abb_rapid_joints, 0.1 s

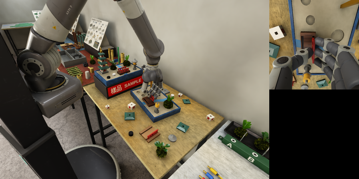R joints 51 33 14 115 -22 36 -6, 449 -310 89, 4 -1 -100, 85 -53 4, 1, tips 0 -14 175, 30 10 179, 0 10 178, -30 11 178. Torso joints 782. Base. Camera -175 -585 581, 70 44 -56, 54 -84 0
MoveAbsJ [50.7,32.9,13.9,114.9,-22.4,36.4,-5.5], vmax, fine, tool0;
g_MoveTo 0.8;
Set_thumb [0.0,-13.8,175.5];
Set_index [30.3,9.7,178.6];
Set_middle [0.0,10.3,178.3];
Set_ring [-30.3,10.8,178.1];
Set_torso [782.0];
Set_base [0.0,0.0,0.0];

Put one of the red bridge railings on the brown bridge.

MoveAbsJ [50.5,33.1,13.6,115.1,-22.5,35.7,-5.1], vmax, fine, tool0;
g_MoveTo 0.0;
Set_thumb [0.0,-6.9,172.6];
Set_index [30.3,5.8,177.3];
Set_middle [0.0,6.4,177.0];
Set_ring [-30.3,7.0,176.8];
